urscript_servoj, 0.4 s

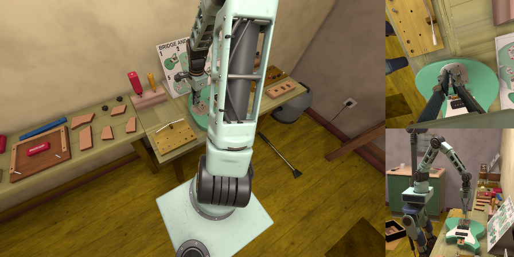R joints 34 29 14 112 -10 41 -104, 446 -175 96, 0 0 -100, 100 0 0, 7. Torso joints 418. Base. Camera -18 101 669, 48 -27 -83, -49 -87 0
servoj([0.5985, 0.5015, 0.2432, 1.9532, -0.1764, 0.7075, -1.8175])
rq_move(241)
set_torso([0.418])
set_base([0.000, 0.000, 0.0000])

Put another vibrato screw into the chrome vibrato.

servoj([0.6503, 0.6555, 0.2236, 1.7266, -0.1964, 0.7731, -1.8993])
rq_move(255)
